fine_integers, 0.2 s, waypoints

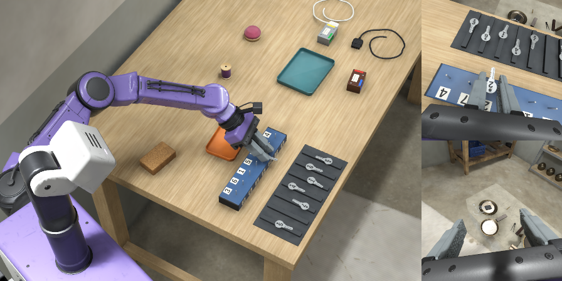R 259 -653 1063, 68 -52 -52, -39 -86 35, 94. L 676 118 868, 29 -63 -72, -91 -41 0, 21. Base. Camera -157 -676 2365, 39 48 -78, 74 -67 -4
25938,-65332,106301,23551,-2753,11561,9400,67557,11762,86835,21770,-14016,8795,2144,0,0,0

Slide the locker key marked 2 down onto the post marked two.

25962,-65327,106297,23552,-2752,11559,9400,67554,11728,86822,21777,-14021,8781,2944,-5,-7,-2
